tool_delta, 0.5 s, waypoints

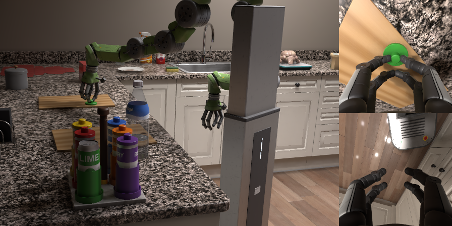R 250 663 2199, 0 100 0, -77 0 -64, 40, tips 18 -28 147, 18 28 146, -18 28 146, -18 -28 146. L -403 526 2163, -13 99 7, -48 0 -88, 16, tips 18 16 145, 18 -16 145, -18 -6 141, -18 5 141. Base. Camera 1471, 1 26 96, 100 -3 0

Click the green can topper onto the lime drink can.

R500501500500500500501t500500500i500500500m500500500r500500500 L496500469500500499485t500485494i500523490m500512495r500488495 B500500500
